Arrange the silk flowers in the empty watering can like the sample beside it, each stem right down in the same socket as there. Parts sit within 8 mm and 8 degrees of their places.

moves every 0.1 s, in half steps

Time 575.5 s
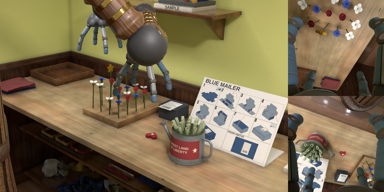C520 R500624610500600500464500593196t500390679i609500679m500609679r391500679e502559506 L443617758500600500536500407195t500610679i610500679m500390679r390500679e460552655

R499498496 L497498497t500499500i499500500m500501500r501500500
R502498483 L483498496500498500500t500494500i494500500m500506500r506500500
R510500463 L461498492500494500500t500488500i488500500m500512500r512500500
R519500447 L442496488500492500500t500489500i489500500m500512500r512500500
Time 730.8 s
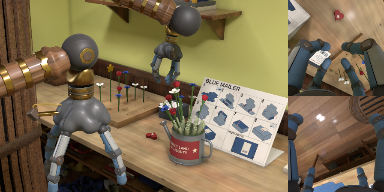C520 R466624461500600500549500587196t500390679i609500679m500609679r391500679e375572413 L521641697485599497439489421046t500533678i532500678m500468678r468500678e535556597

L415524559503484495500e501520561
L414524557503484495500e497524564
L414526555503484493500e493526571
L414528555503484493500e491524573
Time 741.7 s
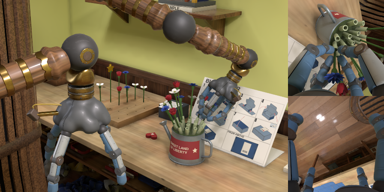C520 R466624461500600500549500587196t500390679i609500679m500609679r391500679e375572413 L567659632449586499456473415021t500520679i520500679m499480679r480500679e528557573

hold
hold
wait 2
L506498482
L513496465
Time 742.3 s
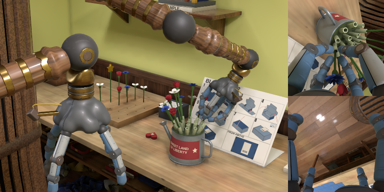C520 R466624461500600500549500587196t500390679i609500679m500609679r391500679e375572413 L568658629449586499456473415023t500521679i521500679m499479679r479500679e527557573

L517492455
L517490453
L516488450
L514482452502500498500t500502500i502500500m501499500r498500500e498484482
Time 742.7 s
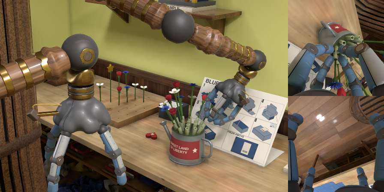C520 R466624461500600500549500587196t500390679i609500679m500609679r391500679e375572413 L572656619449586500455473415023t500521679i521500679m499479679r479500679e526556569

L508454470507496494500e492470463
L496424491512494491500i502500500m500498500e484464446
L483412514514494491500t500502500i503500500m500497500r498500500e482460445
L476412532512494491500r498500500
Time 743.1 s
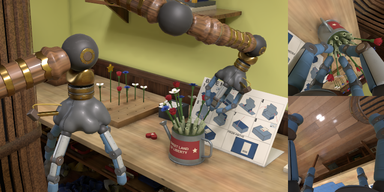C520 R465624461500600500549500587196t500390679i609500679m500609679r391500679e375572413 L571641618455589505458484411027t500524679i523500679m500477679r477500679e523548558

L468416552510492492500t500503500i503500500m500497500r497500500
L463424565510492492500
L461434576509492492500t500503500i503500500m500497500r497500500e500480492
L458444581509492492500e506480501
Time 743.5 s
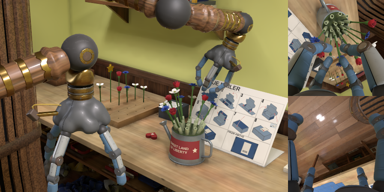C520 R465624461500600500549500587196t500390679i609500679m500609679r391500679e375572413 L564625632462592509463493408033t500527679i526500679m500474679r474500679e521541552

L455454585509492492500t500503500i503500500m500497500r497500500e508490507
L453464588509492492500e509498512
L450472591508492490500t500502500i503500500m500497500r497500500e512502520
L449478595508490490500t500502500e515502523
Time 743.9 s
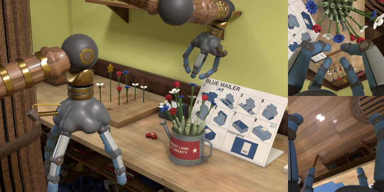C520 R465624461500600500549500587196t500390679i609500679m500609679r391500679e375572413 L554617652468594512469501405039t500529679i529500679m500471679r471500679e523539554

L445486596508490490500t500502500i502500500m500497500r497500500e519508533
L445492596508492490500t500502500i502500500e520510537
L445498596508492488500t500502500i502500500m500498500r498500500
L445502596508492488500
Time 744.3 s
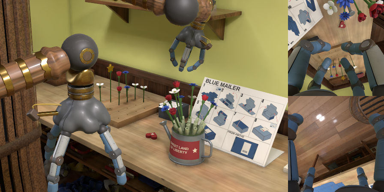C520 R466624461500600500549500587196t500390679i609500679m500609679r391500679e375572413 L542616673476596514476508403044t500532679i532500679m500468679r468500679e528541563

L445504596508492488500m500499500e524512554
L445506594506490489500
L445508594506490489500
L445510594506492489500
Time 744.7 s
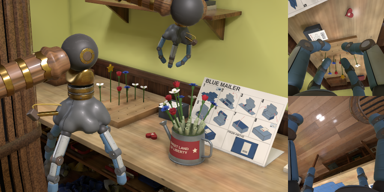C520 R466624461500600500549500587196t500390679i609500679m500609679r391500679e375572413 L531618694483597517484514402045t500532679i532500679m500468679r468500679e534543577

L445512594506492489500e522510573
L443512594505492487500
L445512594505492487500
L445514594506492489500
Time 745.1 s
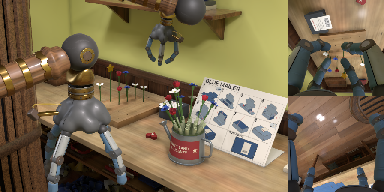C520 R466624461500600500549500587196t500390679i609500679m500609679r391500679e375572413 L519621714491598519491518402045t500532679i532500679m500468679r468500679e539546596

L444516592506492489500e508510592
L446516591503492487500e507502597
L446516591503492487500
L444518592503492487500
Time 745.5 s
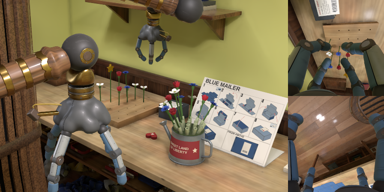C520 R466624462500600500549500587196t500390679i609500679m500609679r391500679e375572413 L508625735498598520499520402045t500532679i532500679m500468679r468500679e540548620

L444518590503492487500e489510599
L444518590504492489500e483506600
L444518590504490489500e476506599
L446520589503490487500e470508599
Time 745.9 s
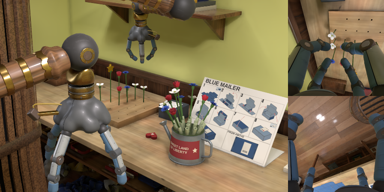C520 R466624462500600500549500587196t500390679i609500679m500609679r391500679e375572413 L496630756505597522508522403045t500532679i532500679m500468679r468500679e535549644

L446522589503492487500e464508600
L446522589503492487500e458506599
L446524589503492487500e453504596
L448526589503492487500e446504593
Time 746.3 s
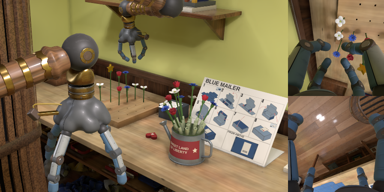C520 R466624462500600500549500587196t500390679i609500679m500609679r391500679e375572413 L485636776513596524516522404045t500532679i532500679m500468679r468500679e526551667

L452528582501492487500e445506586
L458528572501492487500e445506575
L468530552501492487500
L480528533502492489500
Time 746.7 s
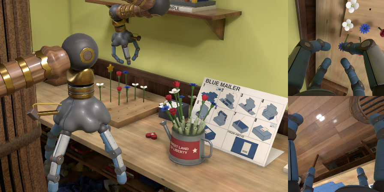C520 R466624462500600500549500587196t500390679i609500679m500609679r391500679e375572413 L477642790520595524524519405045t500532679i532500679m500468679r468500679e513552684

L492518512
L498504500502498498500
hold
hold
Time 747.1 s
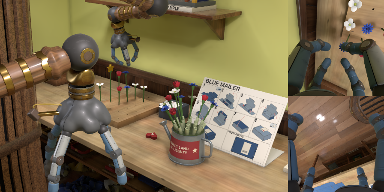C520 R466624461500600500549500587196t500390679i609500679m500609679r391500679e375572413 L477644791521594525526520405045t500532679i532500679m500468679r468500679e511553686

hold
hold
hold
hold
hold
